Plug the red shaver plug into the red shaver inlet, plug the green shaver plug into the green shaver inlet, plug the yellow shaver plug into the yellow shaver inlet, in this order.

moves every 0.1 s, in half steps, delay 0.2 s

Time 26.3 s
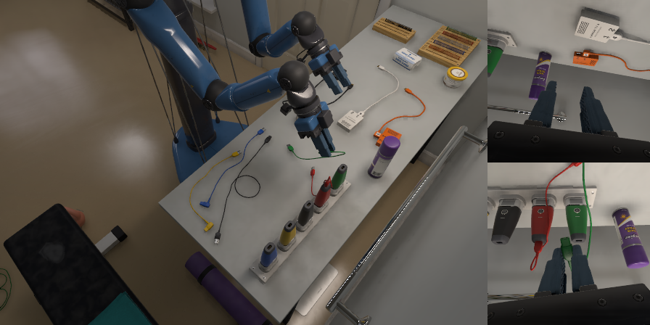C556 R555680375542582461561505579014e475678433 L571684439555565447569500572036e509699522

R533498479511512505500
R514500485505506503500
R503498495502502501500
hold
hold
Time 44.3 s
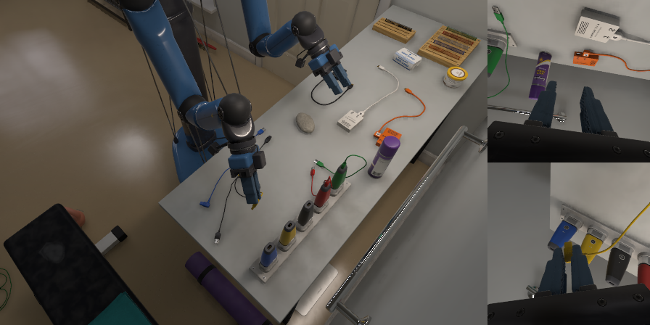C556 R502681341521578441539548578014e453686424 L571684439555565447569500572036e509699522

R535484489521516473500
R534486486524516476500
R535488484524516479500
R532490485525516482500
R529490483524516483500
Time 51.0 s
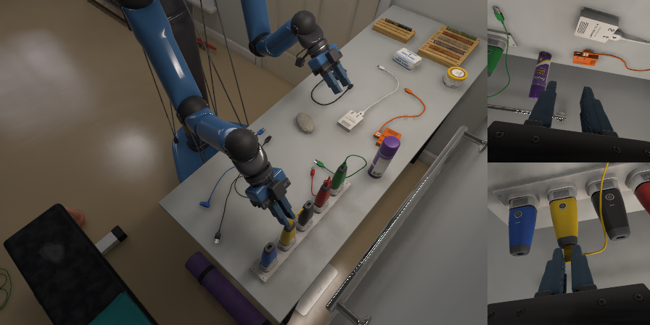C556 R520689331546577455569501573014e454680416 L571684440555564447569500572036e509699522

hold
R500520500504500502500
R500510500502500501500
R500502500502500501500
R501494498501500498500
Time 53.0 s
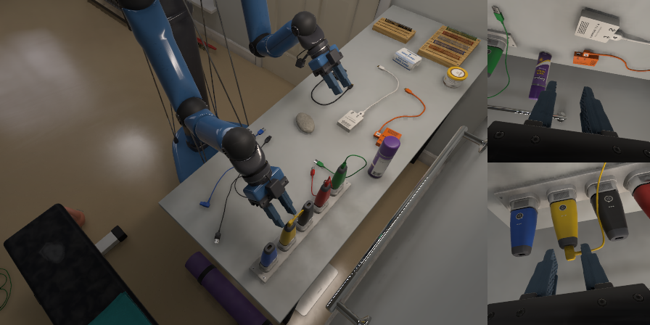C556 R516684334547577456569500573036e453681417 L572684439555565447569500572036e509699522

R448438549
R451448547
R461464536
R473478526
R486490515
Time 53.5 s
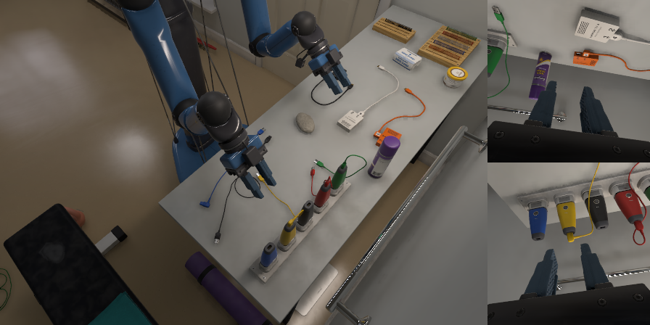C556 R504670346547576456569500573036e449684418 L571684439555565447569500572036e509699522

hold
hold
hold
R500498500
hold
hold
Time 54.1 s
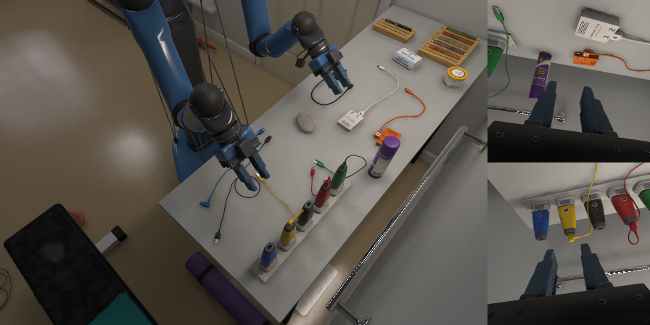C556 R503669347547577456569500573036e449684418 L571684439555565447569500572036e509699522

hold
hold
hold
hold
hold
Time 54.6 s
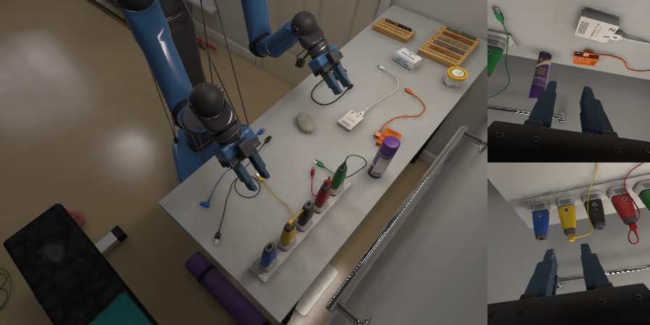C556 R503669347547577456569500573036e449684418 L571684439555565447569500572036e509699522

hold
hold
hold
hold
hold
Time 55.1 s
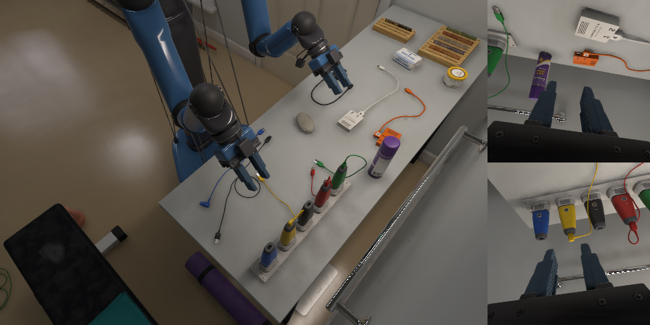C556 R503669347547577456569500573036e449684418 L571684439555565447569500572036e509699522

done
